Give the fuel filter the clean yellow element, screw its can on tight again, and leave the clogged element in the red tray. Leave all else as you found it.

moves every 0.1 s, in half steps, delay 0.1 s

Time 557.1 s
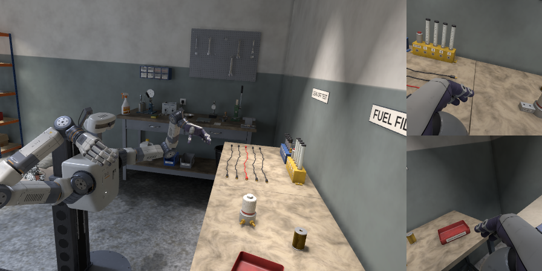C516 R415589481580558516534477409096t515488623i521606624m504606625r487607622l472604602e323617447 L495606604522563426403507477096t515512623i521394624m504394625r487393622l472396602e443646679

hold
R500498500 L500498500
R500490500e500490500 L500490500e500490500
R500480500e500480500 L500480500e500480500
R500470500e500470500 L500470500e499470502
R500462500e500462500 L500462500e500462500
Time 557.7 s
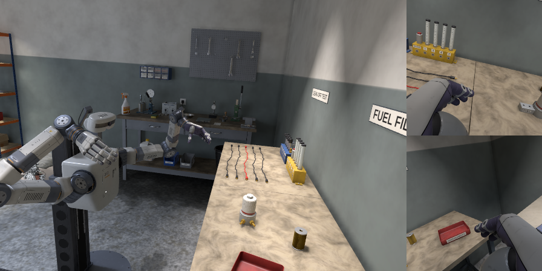C516 R415586481580558516534477409096t515488623i521606624m504606625r487607622l472604602e323614447 L495603604522563426403507477096t515512623i521394624m504394625r487393622l472396602e443642679

R500452500e499454502 L500452500e501454498
R500444500e497446505 L500444500e503448495
R500448500e498450504 L500448500e502450496
R500452500e499454502 L500452500e501454498
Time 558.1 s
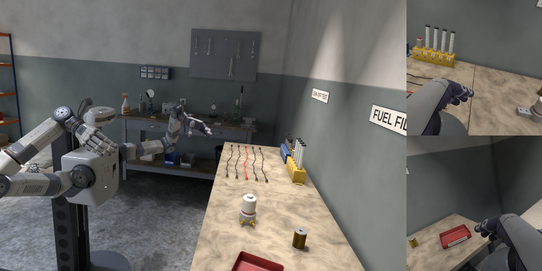C516 R415577481580559515534477409096t515488623i521606624m504606625r487607622l472604602e323604448 L495594604522563426403507477096t515512623i521394624m504394625r487393622l472396602e443633679

R500460500e501460498 L500460500e500460500
R500458500e500458500 L500458500e500458500
R500458500e500458500 L500458500e500458500
R500458500e500458500 L500458500e500458500
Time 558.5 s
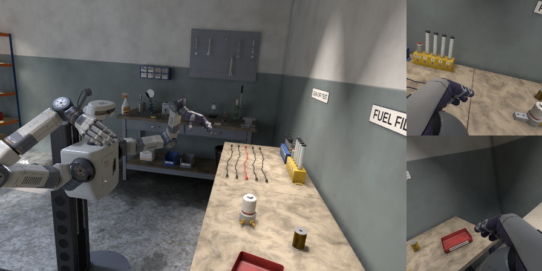C516 R415570481580559516534477409096t515488623i521606624m504606625r487607622l472604602e323598448 L495587604522564426403507477096t515512623i521394624m504394625r487393622l472396602e443627679

R500458500e500458500 L500458500e500458500
R500458500e500458500 L500460500e500458500
R500458500e500458500 L500458500e500458500
R500458500e500458500 L500458500e500458500
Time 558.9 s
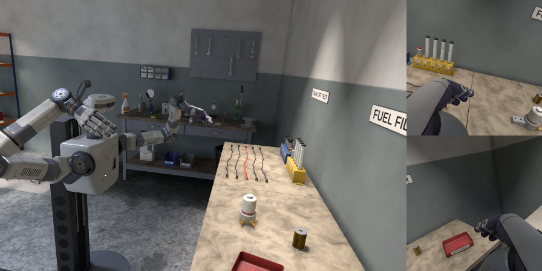C516 R415561481580558516534477409096t515488623i521606624m504606625r487607622l472604602e323590448 L495579604522564426403507477096t515512623i521394624m504394625r487393622l472396602e443619679

R500458500e500458500 L500456500e500456500
R500460500e501460498 L500460500e499458502
R500456500e500456500 L500456500e500456500
R500456500e500456500 L500456500e500456500
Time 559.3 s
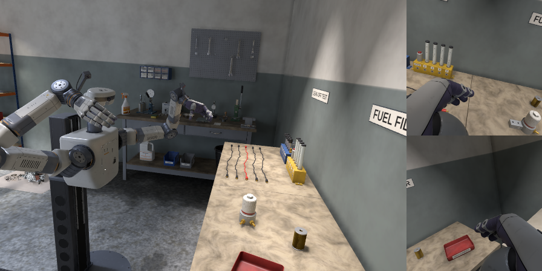C516 R415553481580558516534477409096t515488623i521606624m504606625r487607622l472604602e323580448 L495570604522564426403507477096t515512623i521394624m504394625r487393622l472396602e443609679

R500456500e500456500 L500456500e500456500
R500460500e501458498 L500460500e499458502
R500452500e500454500 L500454500e500454500
R500454500e500454500 L500454500e500454500
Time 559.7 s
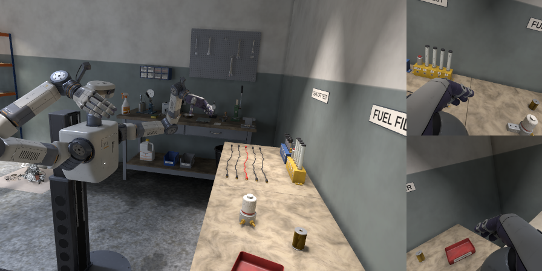C516 R415544481580559516534477409096t515488623i521606624m504606625r487607622l472604602e323571448 L495561604522564426403507477096t515512623i521394624m504394625r487393622l472396602e443600679

R500456500e500456500 L500454500e500456500
R500458500e501456498 L500458500e500456500
R500454500e500454500 L500454500e500454500
R500454500e500454500 L500454500e500454500
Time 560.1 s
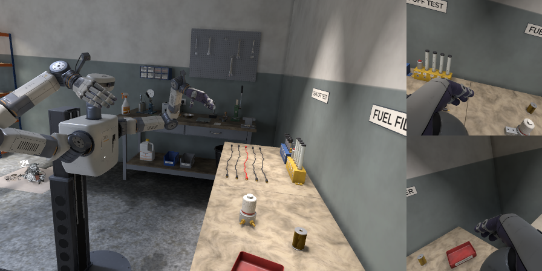C516 R415536481580559516534477409096t515488623i521606624m504606625r487607622l472604602e323563448 L495553604522564426403507477096t515512623i521394624m504394625r487393622l472396602e443592679

R500456500e500456500 L500456500e500456500
R500456500e500456500 L500456500e500456500
R500458500e501458498 L500458500e499458502
R500466500e503464495 L500466500e497462505
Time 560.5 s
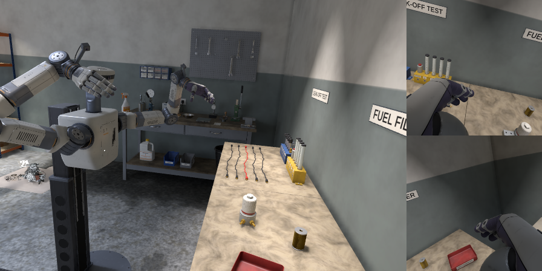C516 R415527481580558516534477409096t515488623i521606624m504606625r487607622l472604602e323554448 L495544604522563426403507477096t515512623i521394624m504394625r487393622l472396602e443583679

R500476500e503474493 L500476500e497472505
R500486500
L500496500
hold
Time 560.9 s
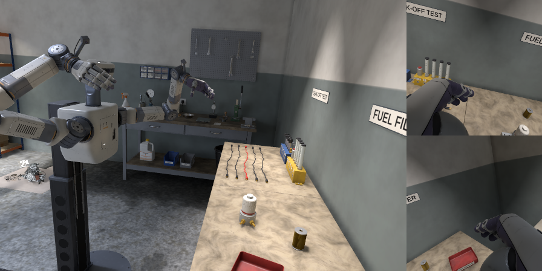C516 R415523481580558516534477409096t515488623i521606624m504606625r487607622l472604602e324551447 L495540604522564426403507477096t515512623i521394624m504394625r487393622l472396602e443580680

hold
hold
hold
B504500500
B513500500
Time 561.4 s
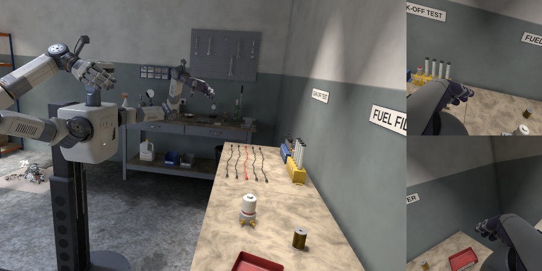C516 R415523481580558516534477409096t515488623i521606624m504606625r487607622l472604602e324551447 L495540604522563426403507477096t515512623i521394624m504394625r487393622l472396602e443580679

B526500500
B539500500
B551500500
B559500500
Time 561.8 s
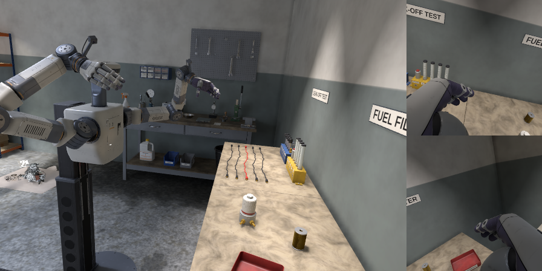C516 R426522479580558515534477409096t515488623i521606624m504606625r487607622l472604602e332551445 L506540603522563426403507477096t515512623i521394624m504394625r487393622l472396602e452580678

B564500500
B566500500
B567500499
B564500499
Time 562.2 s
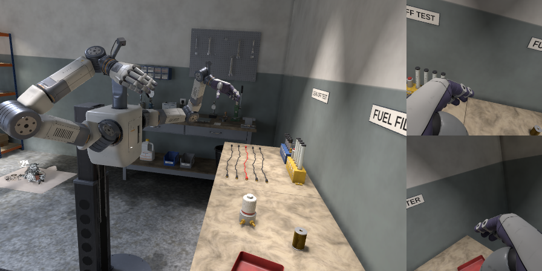C516 R456523474580558515534477409096t515488623i521606624m504606625r487607622l472604602e365551441 L536540598522563426403507477096t515512623i521394624m504394625r487393622l472396602e484580673

B557500500
B548500500
B538500500
B525500500
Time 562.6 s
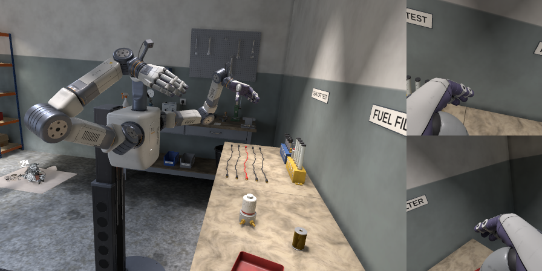C516 R478523471579559515534478409096t515488623i521606624m504606625r487607622l472604602e385551437 L559541594521564426403506477096t515512623i521394624m504394625r487393622l472396602e505580670

B512500500
hold
hold
hold
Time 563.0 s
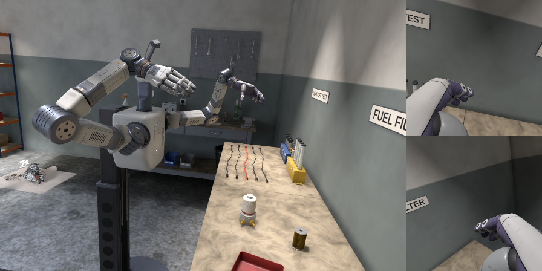C516 R480523471580558515534477409096t515488623i521606624m504606625r487607622l472604602e388551437 L560540594522563426403507477096t515512623i521394624m504394625r487393622l472396602e508580669

hold
hold
hold
hold
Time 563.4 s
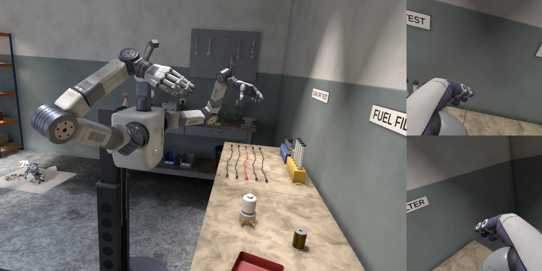C516 R480523471580559515534477409096t515488623i521606624m504606625r487607622l472604602e388551437 L561540594522564426403507477096t515512623i521394624m504394625r487393622l472396602e508580669

hold
hold
hold
hold
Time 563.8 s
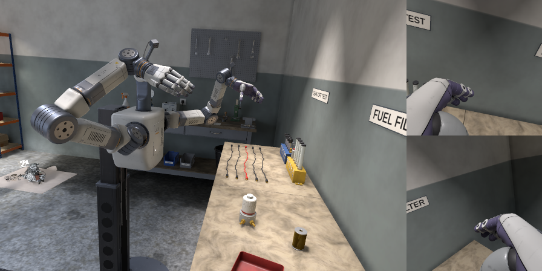C516 R480523471580558515534477409096t515488623i521606624m504606625r487607622l472604602e388551437 L560540594522563426403507477096t515512623i521394624m504394625r487393622l472396602e508580669

hold
Ri501500500r500495501
Rm501500500r500472499l501485506
Ri502500500m502500500r501440477l505454502
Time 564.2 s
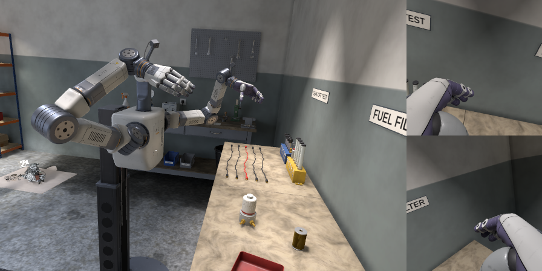C516 R480523471580558515534477409096t515488623i522605624m504606625r487597623l472601604e388551437 L560540594522563426403507477096t515512623i521394624m504394625r487393622l472396602e508580669

Rr502442452l507437477
Rr505467448l506453454
Rr502492471l504482458
hold
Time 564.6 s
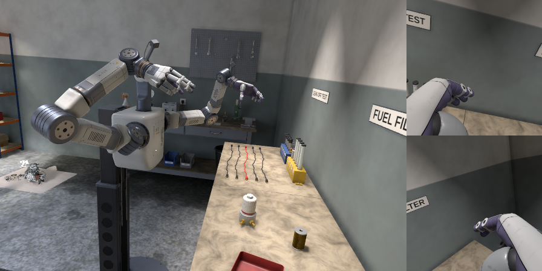C516 R480523471580558515534477409096t515488623i523606624m506606625r490540573l478537573e388551437 L560540594522564426403507477096t515512623i521394624m504394625r487393622l472396602e508580669

Rr500500498l501500496
Rr500501496l501500497
Rr500500498l501500498 Li501500500r500505501
Rr500500498 Lm501500500r500528499l501515506
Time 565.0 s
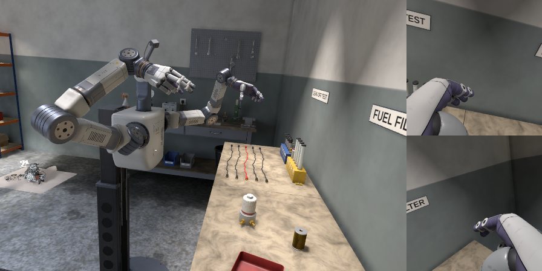C516 R480523471580558515534477409096t515488623i523606624m506606625r490540567l479538560e388551437 L560540594522564426403507477096t515512623i521394624m504394625r487394622l472396602e508580669

Li502500500m502500500r501560478l505546502
Lr502558452l507563477
Lr504534448l506547454
Lr502508467l504518458
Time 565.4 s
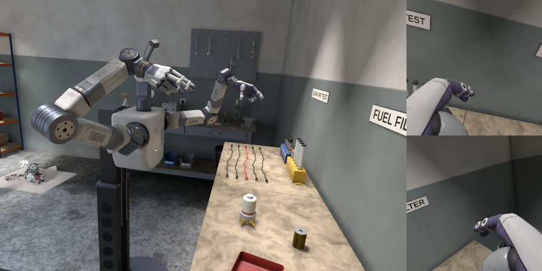C516 R480523471580558515534477409096t515488623i523606624m506606625r490540566l479538560e388551437 L560540594522563426403507477096t515512623i523394624m506394625r490460578l478461582e508580669

Ll500500480
Lr500499497l501500496
Lr500500499l501500498
R503502495
R505506485504500502500 Ll500499497
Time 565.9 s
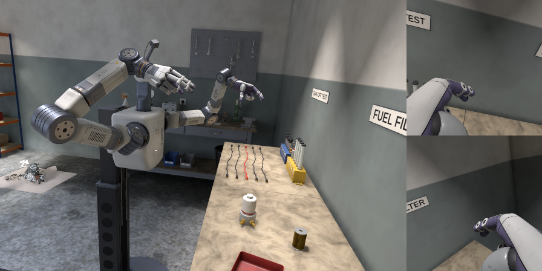C516 R480523471580558515534477409096t515488623i523606624m506606625r490540566l479538560e388551437 L560540594522564426403507477096t515512623i523394624m506394625r490460566l479462562e508580669

R510512469505500503500 Ll500500499
R516520455509502504500 Ll500500499
R526532444510502507500e525542474
R534542436512502508500e530550472
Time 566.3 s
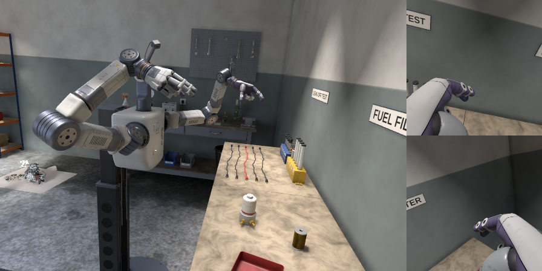C516 R483526463578560518534483408096t515488623i523606624m506606625r490540566l479538560e392557433 L560540594522563426403507477096t515512623i523394624m506394625r490460566l479461560e508580669

R542552433513500510500e541560468
R551566431514498513500e554568468
R563582434512496517500e567574469
R577594443511494520500
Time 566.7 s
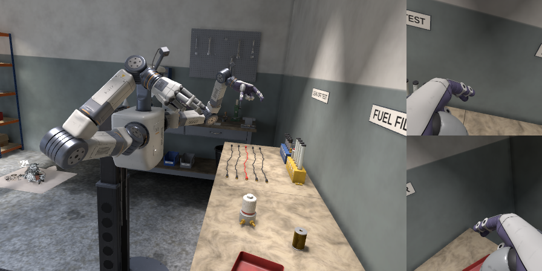C516 R490536452574563523536492407096t515488623i523606624m506606625r490540566l479538560e399566429 L560540594522563426403507477096t515512623i523394624m506394625r490460566l479461560e508580669

R588606457509490524500e587580478
R597616476508488526500e601580482
R604624499505484528500e612582492
R611626522499480530500e617574503
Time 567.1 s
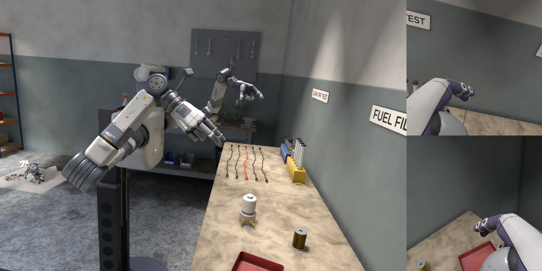C516 R509560446559573534544506410096t515488623i523606624m506606625r490540566l479538560e420585424 L560540594522564426403507477096t515512623i523394624m506394625r490460566l479461560e508580669

R613626547494474532500e628570515
R611620569490472531500e629560526
R604612590486470531500
R595604605480468528500
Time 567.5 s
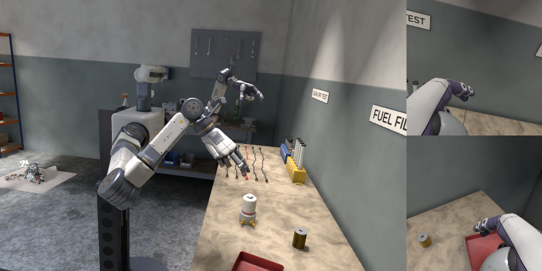C516 R529584457536585538558512419096t515488623i523606624m506606625r490540566l479538560e445596428 L560540594522564426403507477096t515512623i523394624m506394625r490460566l479461560e508580669

R583592615475466526500
R575582620472466522500
R563570621471466520500
R551560618470468517500
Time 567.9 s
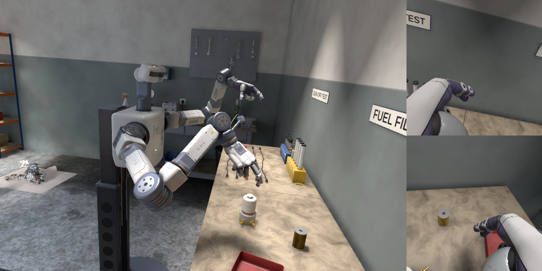C516 R542599476516594530571510430096t515488623i523606624m506606625r490540566l479538560e461601436 L560540594522564426403507477096t515512623i523394624m506394625r490460566l479461560e508580669

R539548611472470513500
R531538600473472510500
R523530590474476508500
R517524574476480504500
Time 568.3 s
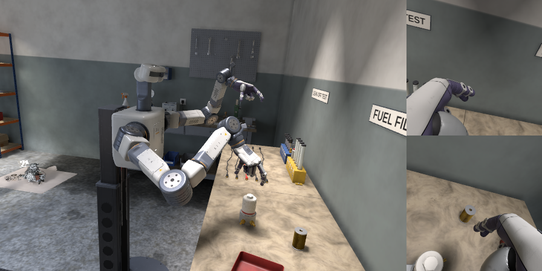C516 R549608496503599513583505444096t515488623i523606624m506606625r490540566l479538560e478602449 L560540594522564426403507477096t515512623i523394624m506394625r490460566l479461560e508580669

R510518560480484504500
R507512543486488502500
R504506526493492501500
R501504512
